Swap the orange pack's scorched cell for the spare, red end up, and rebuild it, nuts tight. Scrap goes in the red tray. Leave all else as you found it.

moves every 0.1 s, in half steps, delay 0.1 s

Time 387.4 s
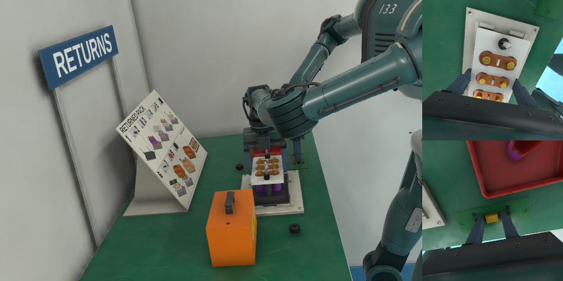C519 R551649590500600500513500599036e598557634 L520634536499600500599501486084e530569461

L500500500500500500500
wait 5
L500502500500498500500
L500506500499498498500
L500508500499498498500
L500500500500500500500
hold
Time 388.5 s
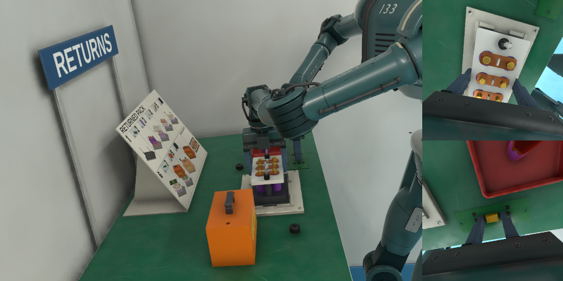C519 R551648590500600500513500599036e598557634 L520634536500600500599500487084e530569461

hold
hold
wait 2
L500498500500498500500
L497496499499498498500
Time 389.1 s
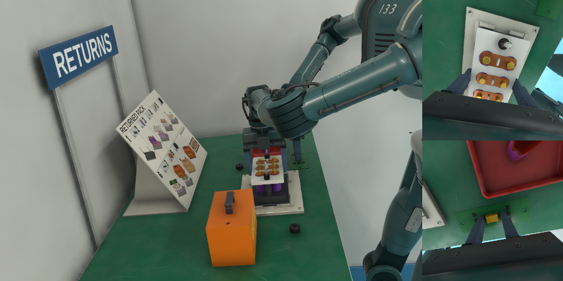C519 R551649590500600500513500599036e598557634 L520634536500600500599500487084e530569461

L495498498499498498500
L495502498
L497506499
L497508499
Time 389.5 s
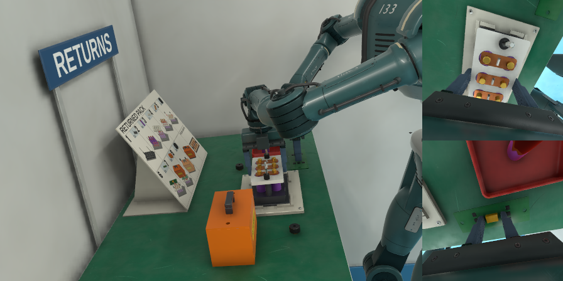C519 R551649590500600500513500599036e598557634 L520634536501600500599499488084e530569461

L497510499
hold
L498500501
L497500499
hold
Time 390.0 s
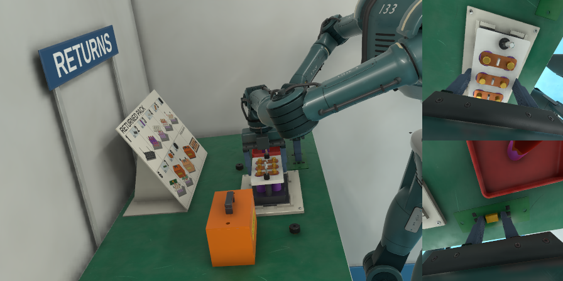C519 R551649590500600500513500599036e598557634 L520634536501600500599499488084e530569461

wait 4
L497502499
hold
hold
hold
L497504499
hold
L499506498
L499504498
hold
hold
hold
L500502500
L501502497
L501504496
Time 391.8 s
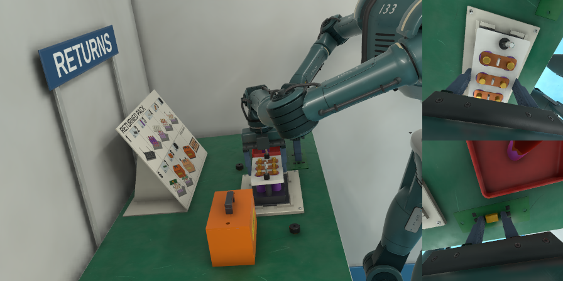C519 R551649590500600500513500599036e598557634 L520634536501600500599500488084e530569461

L499502496
L497502499
L496504499
hold
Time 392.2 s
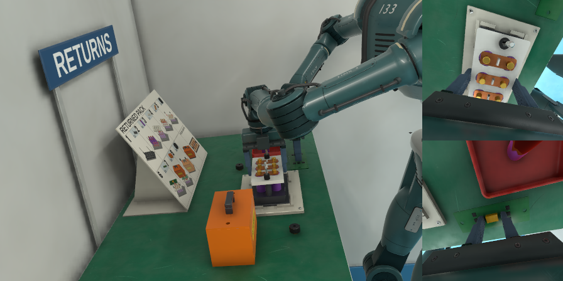C519 R551649590500600500513500599036e598557634 L520634536501600500599499488084e530569461

L496502499
L497502503
hold
hold
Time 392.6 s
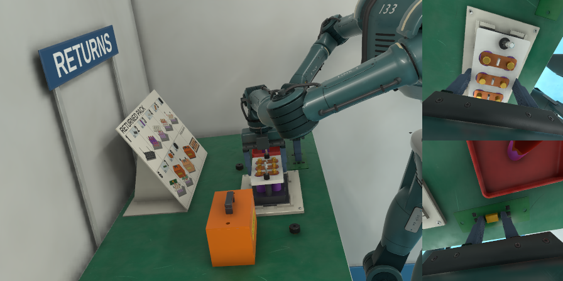C519 R551648590500600500513500599036e598557634 L520634536501600500599499488084e530569461

L499502503
hold
L500502500
L501502497
L503502497
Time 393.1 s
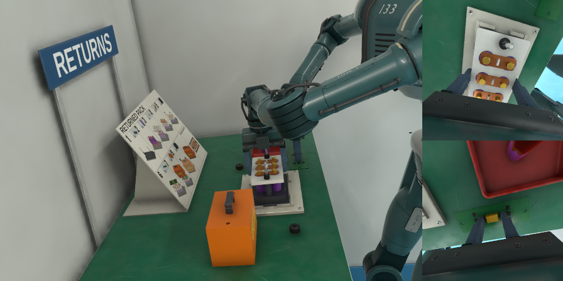C519 R551649590500600500513500599036e598557634 L520634536501600500599499488084e530569461

L501502497
L501502496
hold
L501504496
